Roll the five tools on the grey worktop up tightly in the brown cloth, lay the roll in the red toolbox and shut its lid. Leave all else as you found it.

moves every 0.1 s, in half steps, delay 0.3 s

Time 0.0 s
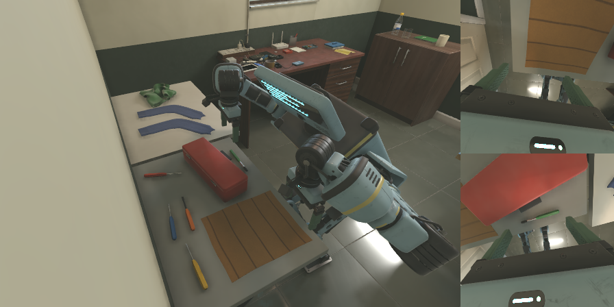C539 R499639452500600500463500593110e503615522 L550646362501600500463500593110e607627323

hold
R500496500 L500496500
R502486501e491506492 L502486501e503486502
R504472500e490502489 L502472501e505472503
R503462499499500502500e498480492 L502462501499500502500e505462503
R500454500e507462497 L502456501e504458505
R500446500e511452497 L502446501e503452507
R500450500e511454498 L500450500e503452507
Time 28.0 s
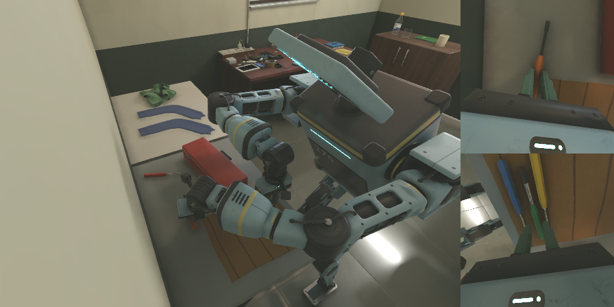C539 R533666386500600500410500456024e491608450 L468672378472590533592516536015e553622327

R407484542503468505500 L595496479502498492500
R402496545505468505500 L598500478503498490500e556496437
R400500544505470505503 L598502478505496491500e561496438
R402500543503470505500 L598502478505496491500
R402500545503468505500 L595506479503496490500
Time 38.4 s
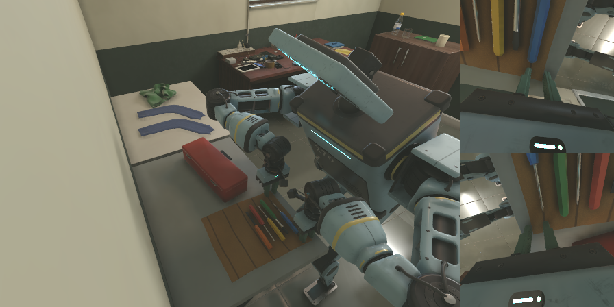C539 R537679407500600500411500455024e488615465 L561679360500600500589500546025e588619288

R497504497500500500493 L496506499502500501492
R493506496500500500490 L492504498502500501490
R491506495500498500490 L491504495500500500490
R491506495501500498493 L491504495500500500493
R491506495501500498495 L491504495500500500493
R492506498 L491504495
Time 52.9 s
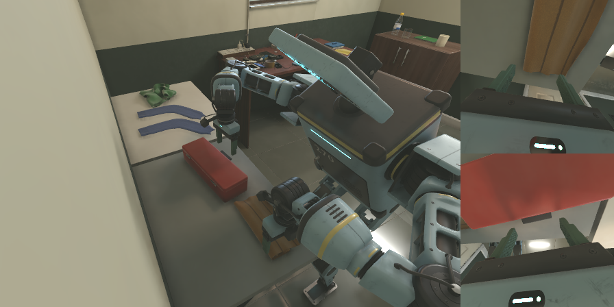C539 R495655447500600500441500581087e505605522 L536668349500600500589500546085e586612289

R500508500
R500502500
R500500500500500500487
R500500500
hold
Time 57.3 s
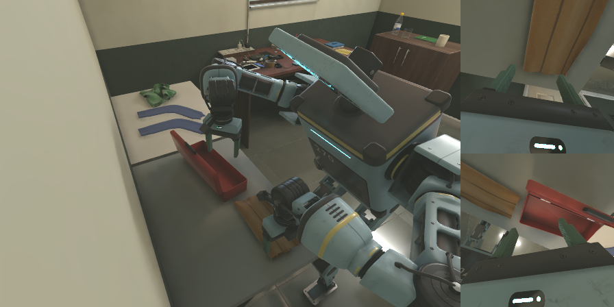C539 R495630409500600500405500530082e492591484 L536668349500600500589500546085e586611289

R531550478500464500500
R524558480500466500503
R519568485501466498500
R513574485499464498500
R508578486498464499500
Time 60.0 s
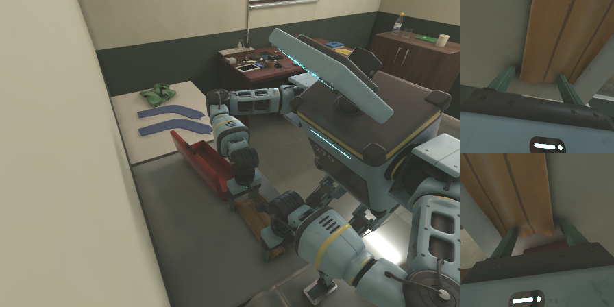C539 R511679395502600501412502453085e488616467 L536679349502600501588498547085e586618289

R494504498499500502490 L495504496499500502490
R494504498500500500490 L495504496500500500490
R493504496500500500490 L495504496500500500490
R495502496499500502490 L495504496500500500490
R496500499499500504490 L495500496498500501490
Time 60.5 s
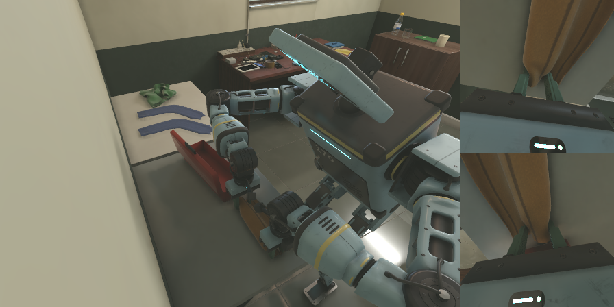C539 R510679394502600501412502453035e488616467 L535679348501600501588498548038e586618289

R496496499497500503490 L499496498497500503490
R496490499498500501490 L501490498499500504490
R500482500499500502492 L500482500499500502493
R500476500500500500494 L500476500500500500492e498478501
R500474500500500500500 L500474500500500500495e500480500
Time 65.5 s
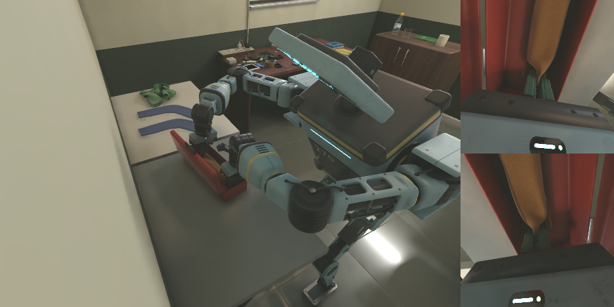C539 R470676459494600496419493441006e509615528 L502676417484598510580507559007e548618344

R491478502503500497500 L498480491
R493454502502500499507 L500458492501500498503e500472492
R495436503501504498500e499480498 L505440489501500498500e501462488
R495430503501510498506e497476497 L510430486502500499505e506462479
R496434499502522499500 L517424478
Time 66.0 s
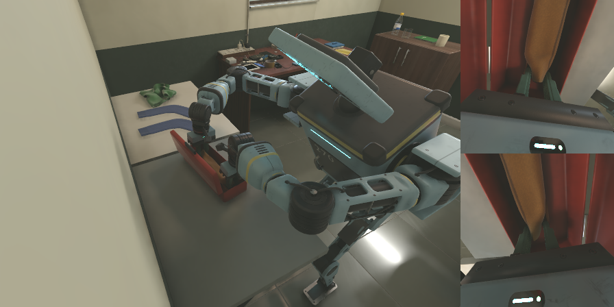C539 R468673459496600497419496441027e508614527 L502673416486598511581505559027e548618343

R499446496502532499505 L524428467501500498506
R501448488500538500500 L528440452499502498500
R501448482500538500506 L530454440497504497507
R502452480500536500500 L530470425493506494500
R502456478500538500505 L531482413492510491505e530482440
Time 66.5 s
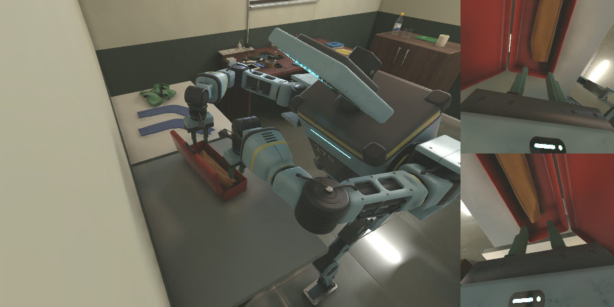C539 R467656459497600499409497458038e507609526 L506654409487598512581503559038e550607336

R503460476501538498500 L530492409490512491500
R503464476501536498506 L529494406490512491506
R503466474500536500500 L529496406492512491500
R504464472500538500505 L528496408492510491504
R504462470500538500500e487472471 L525496420491508493500
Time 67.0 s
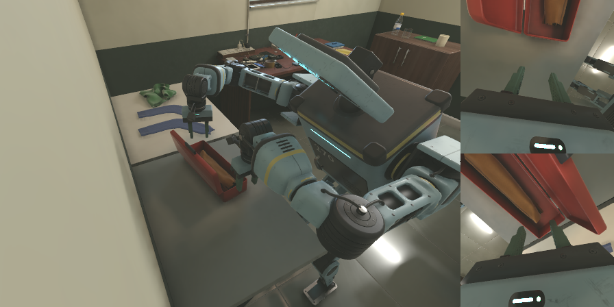C539 R468643453498600499400498492055e504605520 L514648387493600506586502552056e557602320

R503462468500536500506 L520496437493508494500
R503464468500536500500 L512498466
R501468467499538498505 L503500490
R497472466498538499500
R496478463500536500506
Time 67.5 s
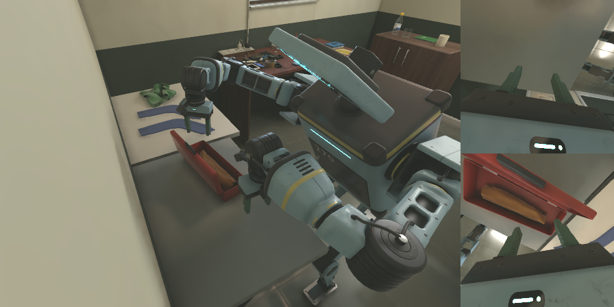C539 R469633444498600500404498528066e500599513 L521647366500600501590500544060e567603305

R495482461500536500500
R491488460500538500505
R487494459500538500500
R485498458500536500504
R486502461500530500500e492488462
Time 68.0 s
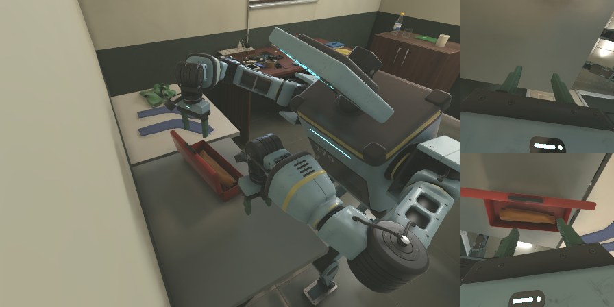C539 R468626434499600500420499560082e496595503 L521647366500600500590500544060e568603305

R488504468500524500500
R492502483500514500500
R497500495
hold
hold
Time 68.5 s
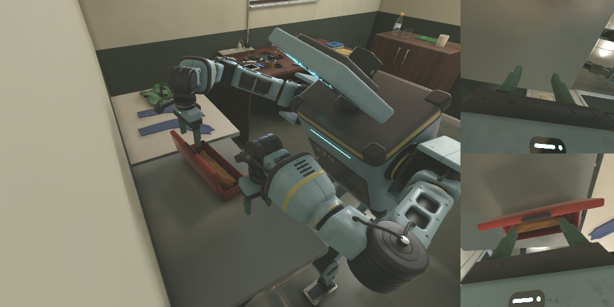C539 R465626424500600501440499580086e493592492 L521647366500600500590500544060e568603305

hold
hold
R499500502
hold
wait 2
R500524500
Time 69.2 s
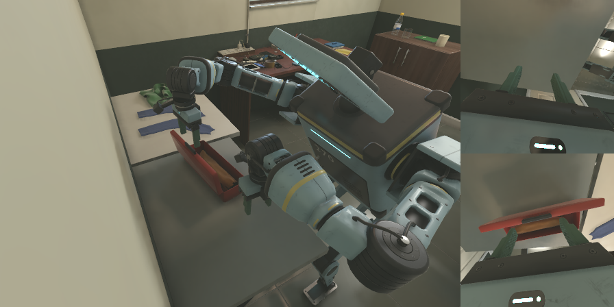C539 R464626424500600500441500581086e493592492 L521647366500600500590500544060e568603305

R501546498498500499497
R499546498
R498532499500500500496
R500518500
R502508501
R500504500
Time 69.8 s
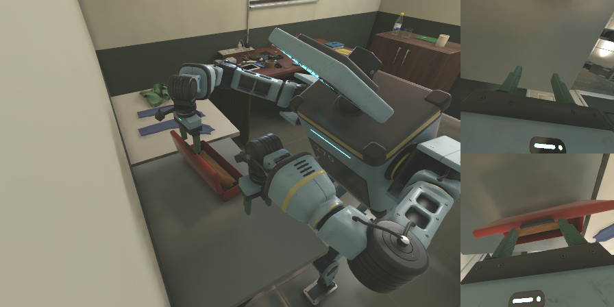C539 R464633424500600500441500581083e493596493 L521647366500600500590500544060e568603305

hold
R500500500
R500498500500500500487
hold
hold
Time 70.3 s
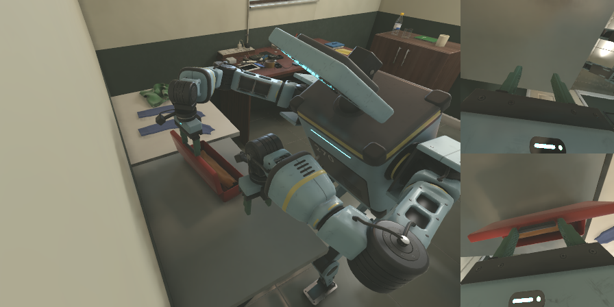C539 R464636424500600500441500581080e493597493 L521647366500600500590500544060e568603305

hold
hold
R500500500500500500496
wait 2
R516498511
R533496524
R552500538500498500505e515500548
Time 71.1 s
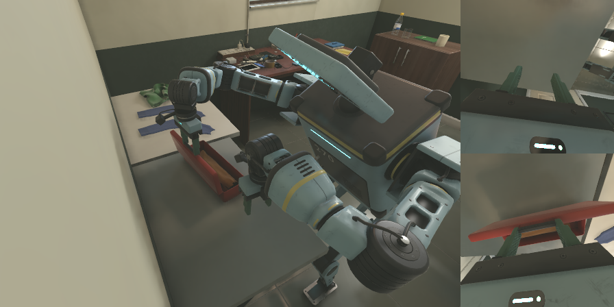C539 R464636424500600500441500581070e493597493 L521647366500600500590500544060e568603305

R565508550502498501500e521502558
R570522553e524512563
R570536553e526520563
R565554550e527524560
R558566546 Le502494499
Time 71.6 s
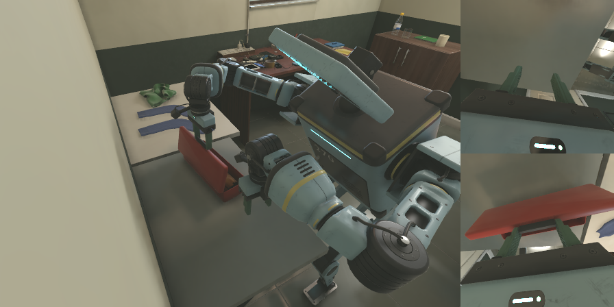C539 R476636433499600499441500581070e496597504 L521647366500600500590500544060e568603305

R544570535
R532568526
R520560516
R512548510
R505534505
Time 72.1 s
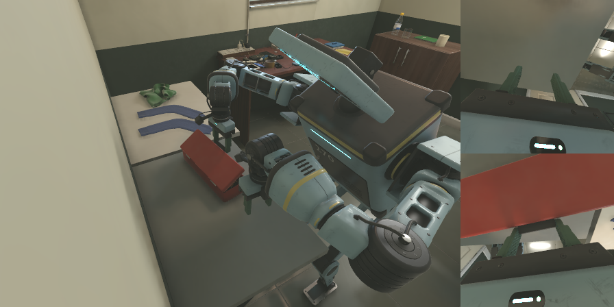C539 R492652444500600499441501581070e503604519 L521647366500600500590500544060e568602305

R503524503
R501516502
R500512500
R500508500
R498506499
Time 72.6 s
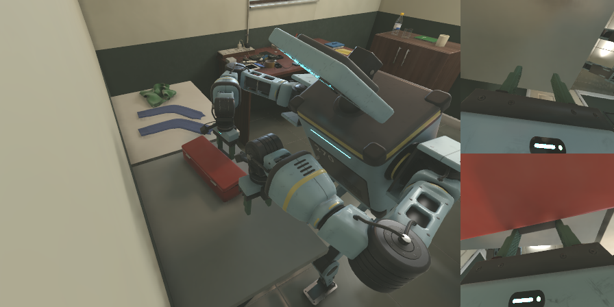C539 R495662446500600499441500581070e505608523 L521647366500600500590500544060e568602305

R498506499
R498506499
R498506499
R498506499
hold
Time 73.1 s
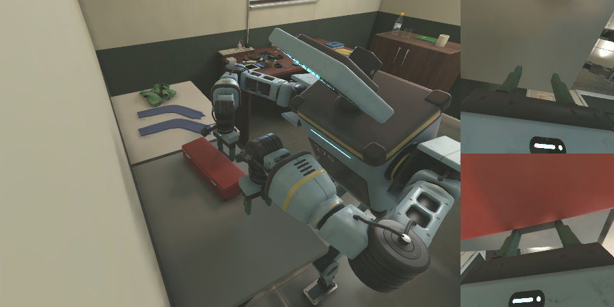C539 R495664447500600500441500581070e505609523 L521647366500600500590500544060e568602305

hold
R498502499500500500512
R500498500500500500516
R505486505
R512468510502500501506
R516452511
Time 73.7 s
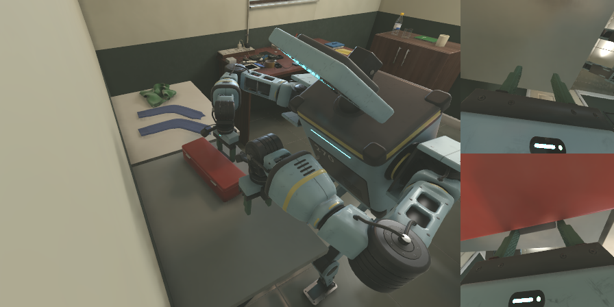C539 R495665446500600499441501581084e505610523 L521647366500600500590500544060e568602305

R515440513500498500505
R515432513e510476507
R514430510500500500503e507474504
R512438508e504480501
R510452507e504484501
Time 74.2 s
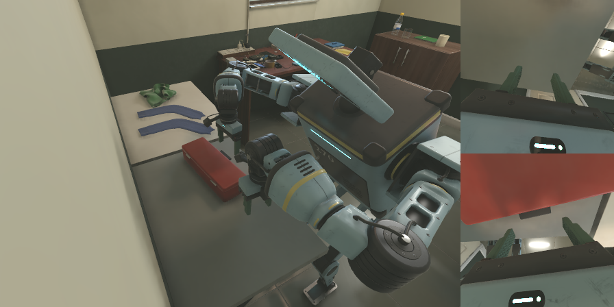C539 R498653449500600500440500580097e507607525 L521647366500600500590500544060e568602305

R505472505
hold
hold
hold
hold
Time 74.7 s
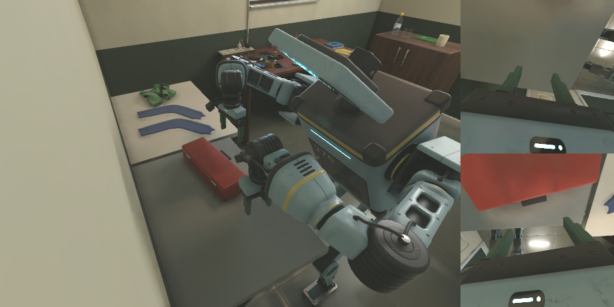C539 R501640451500600500441500580100e509602526 L521647366500600500590500544060e568603305

hold
hold
hold
hold
hold
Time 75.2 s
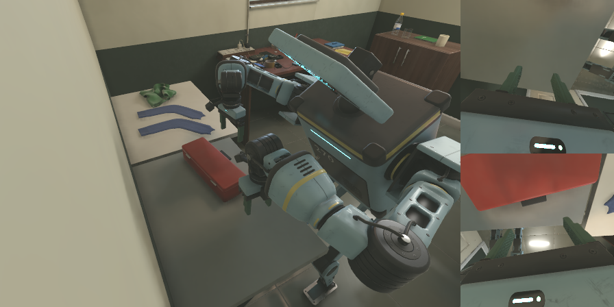C539 R501640451500600500441500580100e508602526 L521647366500600500590500544060e568602305

hold
hold
hold
hold
hold
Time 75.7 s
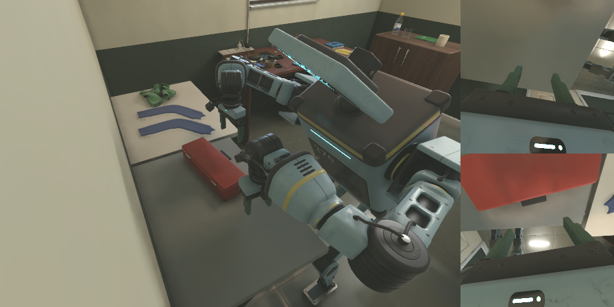C539 R501640451500600500441500580100e508602526 L521647366500600500590500544060e568602305

done
